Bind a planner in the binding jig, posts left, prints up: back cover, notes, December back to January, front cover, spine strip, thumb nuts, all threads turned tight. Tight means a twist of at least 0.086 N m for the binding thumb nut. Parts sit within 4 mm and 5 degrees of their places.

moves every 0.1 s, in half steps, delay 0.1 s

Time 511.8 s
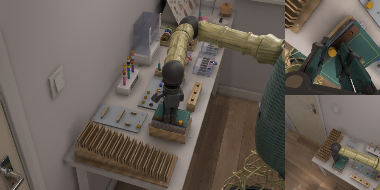C540 R531746506500600500469500595024e563703621

R500500500500398500500e500498500
R500500500500398500500e500498500
R500500498500398500500e500500502
R500498498500400500500e500502502
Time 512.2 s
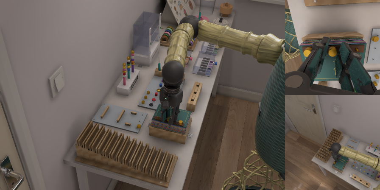C540 R531746506500600500412500548024e563703621

R500498500500400500500e501498504
R500500500500400500500e501500504
R500500500500400500500e501498504
R502500498498398500500e500494498
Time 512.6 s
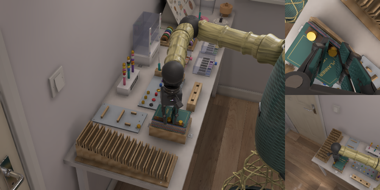C540 R531746506500600500403500475024e563703621

R502500498500398500500e501500504
R500498500500400502500e500500500
R500500500500400500500e500498502
R500500500500398500500e500498500
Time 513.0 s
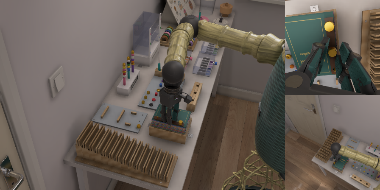C540 R531746506500600500447500415024e563702621

R500500500500398500500e500500500
R500500500500400500500e500498500
R500500498498400500500e503500503
R500498498498398500500e503500503
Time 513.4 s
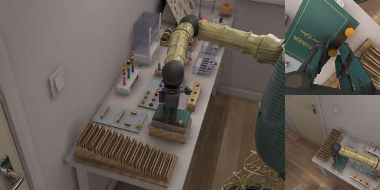C540 R531746506500600500519500402024e563702621

R500500500500398500500e500502502
R500502500500402500500e500500502
R500500500500414500500e500500502
R500498500500432502476
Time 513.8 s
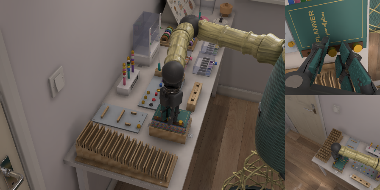C540 R531746506500600500580500440024e563702621

R502500498500460500500
R500498498500486500500
hold
R500500500500506500500
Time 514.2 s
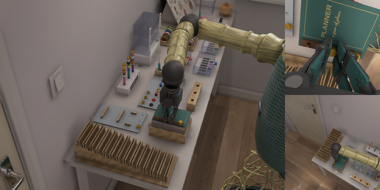C540 R531746506500600500592500462014e563701621

R500500500500530500500e500504498
R500500500500558500500e500506498
R500500500500582500500e500504498
R500502500500596500500e500502498
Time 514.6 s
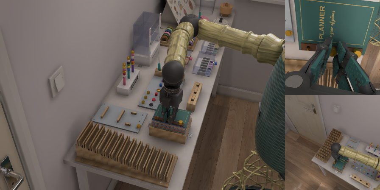C540 R531746506500600500577500436013e563702621

R500502500500602500500e500502498
R500502500500604500500e500502498
R500502500500604500500e500502498
R500502500500604500500e500502498
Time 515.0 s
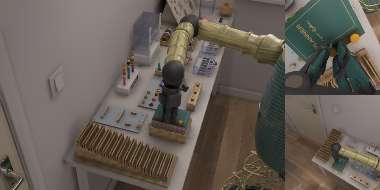C540 R531746506499600500512500401013e563702621

R500502500500604498500e502504502
R500502500500604498500e502504502
R500502500500604500500e499506496
R502502498500602500500e497504497
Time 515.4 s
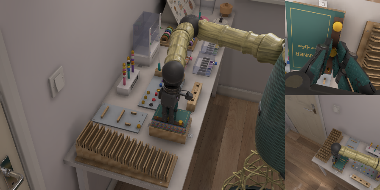C540 R531746506499600500439499421013e563703621

R502502498500602498500e500502500
R502502500500602498500e500500498
R502502500500604498500e500502498
R500502500500604498500e499508496
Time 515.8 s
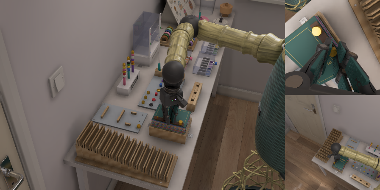C540 R531746506499600500401499486013e563703621

R500502500500604498500e499504496
R500502500500604498500e502504502
R500502500500602498500e500504498
R502502500500604498500e500504498
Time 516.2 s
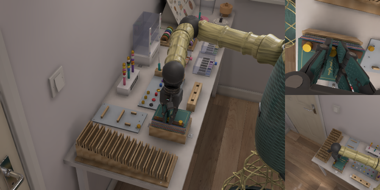C540 R531746506499600500419499559013e563703621

R502502498500604498500e500506502
R502502498500602498500e500504500
R500502498500602498500e500506500
R500502500500604498500e503508503
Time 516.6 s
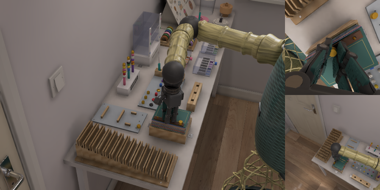C540 R531746506499600500483500598013e563704621

R500502500500604500500e503508503
R500502500500604500500e500502498
R500502498500604500500e501504504
R500502498500604500500e500506502
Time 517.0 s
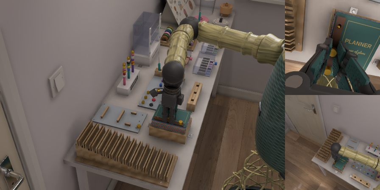C540 R531746506500600500557500582013e563705621

R500502498500604500500e500502502
R500502500500598500500e500502500
R500502500500584500500
R500502500500560500500e503506503
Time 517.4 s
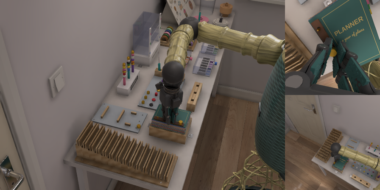C540 R531746506500600500597500523013e563704621

R500502500500530500500
hold
hold
R500502498500500500511
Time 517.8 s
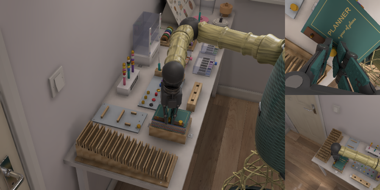C540 R531746506500600500600500502013e563705621

hold
hold
hold
R502498500500496500500
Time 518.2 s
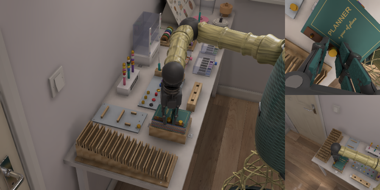C540 R531746506500600500600500502024e563705621

R502498500500472500500
R500498500500444500500e500498502
R500498500500420500500e500502500
R500500500500404500500e500500500
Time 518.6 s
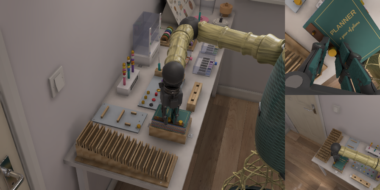C540 R531746506500600500595500530024e563705621

R500498500500398500500e500496500
R500498500500398500500e500494500
R500498500500398500500e500496502
R500500498500396500500e500500502
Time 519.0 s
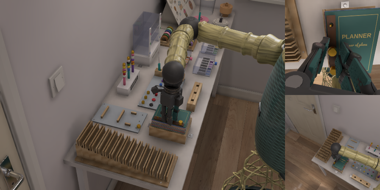C540 R531746506500600500549500587024e563704621

R500500498500396500500e500500502
R500500498500398500500e501498504
R500500500500396500500e500498502
R500500500500396500500e500496502
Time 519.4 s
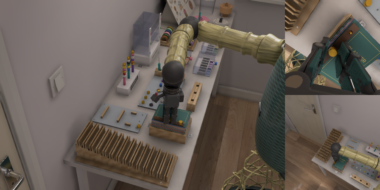C540 R531746506500600500474500597024e563704621

R500500500500396500500e500498500
R500500500500398500500e500498500
R500500500500398500500e500496502
R500500500500396500500e500498502
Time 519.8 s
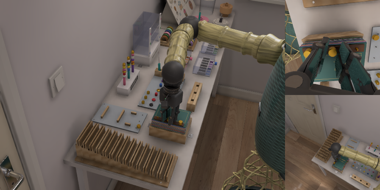C540 R531746506500600500414500551024e563703621

R502498498500396500500e500502502
R502500498498398500500e500498498
R500500498498398500500e500496500
R500500500500396502500e500500500
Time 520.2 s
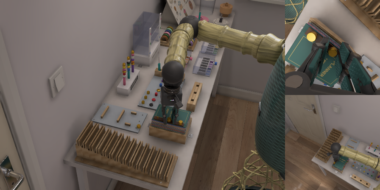C540 R531746506500600500403500477024e563703621

R500498500500396502500e500498500
R502500500500396500500e500498498
R500500500500396500500e500502498
R500500500500398500500e500500500
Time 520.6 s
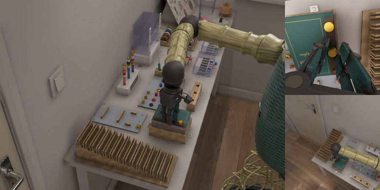C540 R531746506500600500447500415024e563703621

R500500500500398500500e500498500
R500498500500396500500e500498500
R500500500500396500500e500498500
R500500500498398500500e503498503
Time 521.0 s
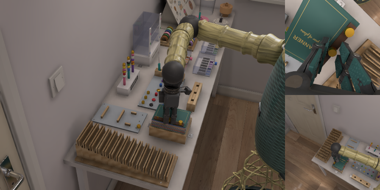C540 R531746506500600500521500402024e563702621

R500500498498396500500e500496500
R500500498500402500500e500500502
R500500500500414500500e500500498
R500498500500436500476
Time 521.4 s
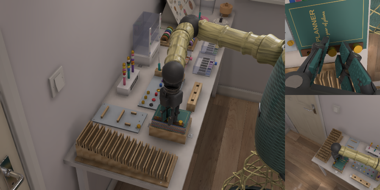C540 R531746506500600500581500442024e563702621

R502502500500466500500
hold
hold
R500500498500512500500e500510500
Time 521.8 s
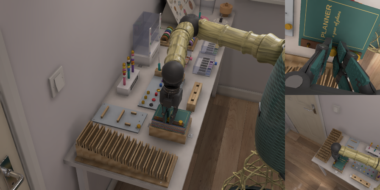C540 R531746506500600500592500461014e563701621

R500500498500538500500
R500500500500566500500e500500498
R500502500500588500500e500502498
R500502500500600500500e500504498
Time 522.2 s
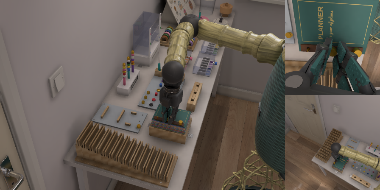C540 R531746506500600500573500432013e563702621

R500502500500602500500e499502496
R500502500500602500500e499502496
R500502500500604500500e499502496
R500502500500604500500e499504496
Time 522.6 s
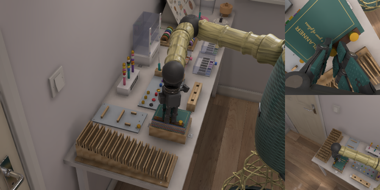C540 R531746506499600500506500400013e563702621

R500502500500604498500e499502496
R500502500500604498500e499502496
R500502500500604500500e499504496
R500502500500604500500e499504496
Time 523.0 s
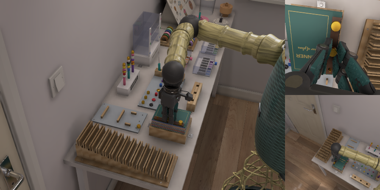C540 R531746506500600500434499425013e563703621

R500502500500604500500e499504496
R500502500500602498500e499502496
R500502500500602498500e499502496
R500502500500604500500e499506496
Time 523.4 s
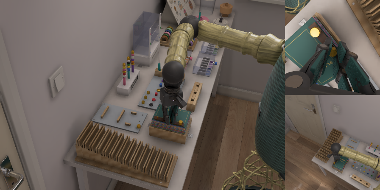C540 R531746506500600500400499491013e563703621

R500502500500604500500e499506496
R500502500500604498500e499504496
R500502500500604498500e500500498
R500502500500604498500e500500498
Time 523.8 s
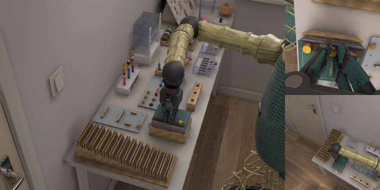C540 R531746506499600500423500564013e563704621

R500502500500604498500e500502498
R500502500500602498500e499504496
R500502500500604498500e500506498
R500502500500604498500e500504498
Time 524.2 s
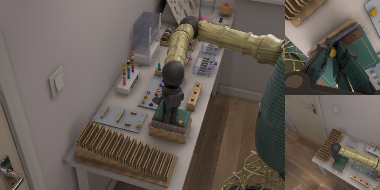C540 R531746506499600500489500599013e563704621

R500502500500604500500e500504498
R500502500500602500500e502508502
R500502500500604500500e502508502
R500502500500604500500e500502498
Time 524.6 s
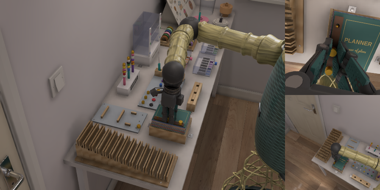C540 R531746506499600500561500579013e563705621

R500502500500604500500e500504500
R500502500500594500500
R500502500500580498500e500502498
R500502500500552500500
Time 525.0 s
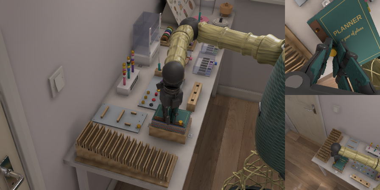C540 R531746506499600500598500518013e563705621

R500502500500522500500
hold
hold
R500502500500498500511
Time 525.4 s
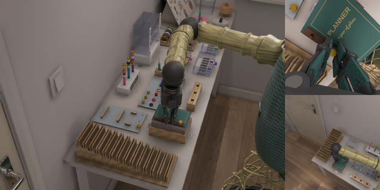C540 R531746506500600500600500502013e563705621

hold
hold
hold
R502500498500492500500
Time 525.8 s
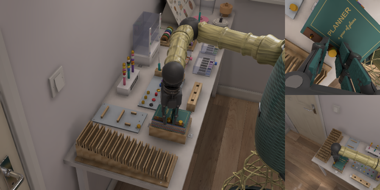C540 R531746506500600500600500502024e563705621

R502498498500464500500e500504500
R500498500500436500500
R500498500500414500500e500498500
R500498500500402500500e500502500
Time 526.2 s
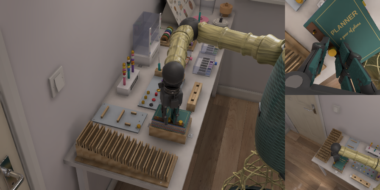C540 R531746506500600500594500535024e563705621

R500500498500398500500e500502502
R500500500500396500500e500496500
R500500500500396500500e500496500
R500498500500396500500e500498502
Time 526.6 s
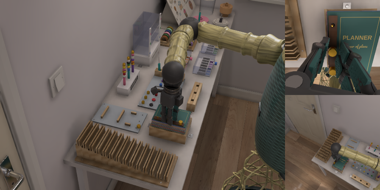C540 R531746506500600500543500590024e563705621

R500498498500398500500e498496498
R500500498500396500500e500498502
R500500500500396500500e500496500
R500500500500398500500e500496502
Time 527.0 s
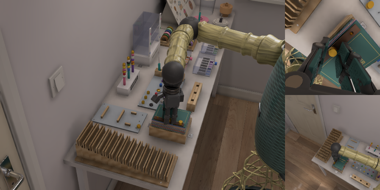C540 R531746506500600500468500595024e563704621

R502502500500398500500e500500502
R500498498498396500500e500496500
R500500498500396500500e501500504
R500500500500396502500e500498498
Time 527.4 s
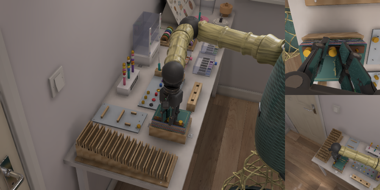C540 R531746506500600500411500546024e563704621

R500500500500396500500e500498500
R502500500500396500500e500498500
R500498500500396500500e500498502
R500498500500398500500e500498502
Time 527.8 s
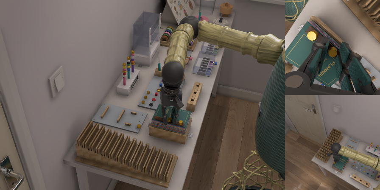C540 R531746506500600500405500470024e563703621

R500500500498398500500e503498503
R500500498498396500500e500496500
R500500500500396500500e500500502
R500500500500396500500e500500498
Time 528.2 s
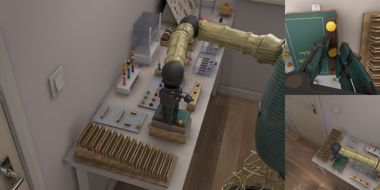C540 R531746506500600500452500412024e563703621

R500498500500398502500e500496498
R502500500500398502500e500500500
R500500498500396500500e500502502
R500500498500396500500e500500502
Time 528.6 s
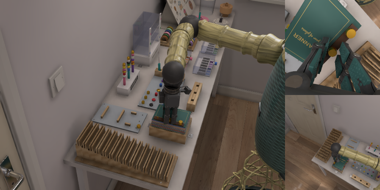C540 R531746506499600500527500404024e563703621

R500500500500396500500e500498500
R500500500500406500500
R500498500500418500476e500498500
R502500500500444500500
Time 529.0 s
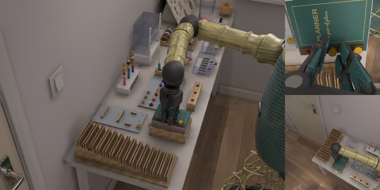C540 R531746506500600500584500446024e563702621

R500500500500476500500
R500500500
hold
R500500500500518500500
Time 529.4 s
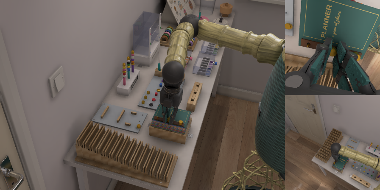C540 R531746506500600500592500462013e563702621

R500502500500544500500e500502498
R500502500500570500500e500506498
R500502500500590500500e500504498
R500502500500602500500e500502498
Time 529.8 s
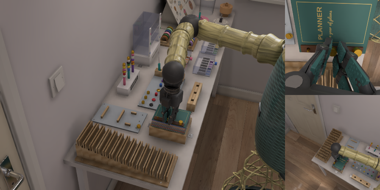C540 R531746506500600500571500430013e563702621

R500502500500602500500e500504498
R500502500500602500500e500504498
R500502500500604500500e500502498
R500502500500602498500e502504502
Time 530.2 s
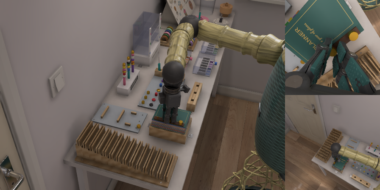C540 R531746506499600500503500400013e563703621

R500502500500602498500e500504498
R500502500500602500500e500504498
R500502500500602500500e500504498
R500502500500602500500e500502498
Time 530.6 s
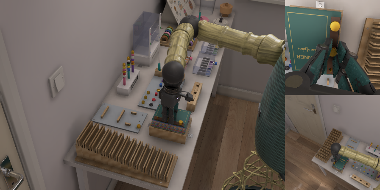C540 R531746506500600500433500426013e563703621

R500502500500604500500e500504498
R500502500500602500500e499504496
R500504500500602500500e502504502
R500504500500602498500e502504502
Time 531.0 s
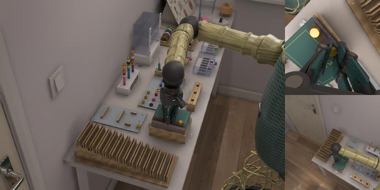C540 R531746506499600500400499493013e563704621

R500504500500602498500e500504498
R500504500500602498500e500506500
R500504500500604500500e500506498
R500504500500602500500e499502496
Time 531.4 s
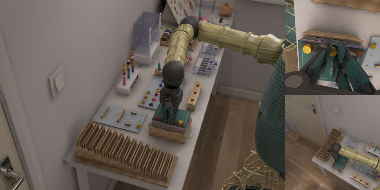C540 R531746506499600500423500564013e563704621

R500504500500602498500e500502498
R500504500500602498500e499504496
R500504500500602498500e499506496
R500504500500602500500e499504496
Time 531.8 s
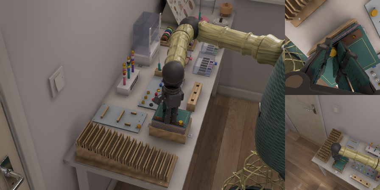C540 R531746506499600500489500599013e563705621

R500504500500602500500e500504498
R500504500500602498500e502506502
R500504500500604498500e502508502
R500504498500600500500
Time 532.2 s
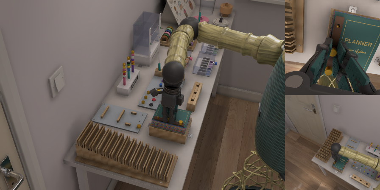C540 R531746506500600500560500580013e563705621

R500504498500588500500e498462502
R500504500500570500500
R500502500500544500500
R500502500500522500500
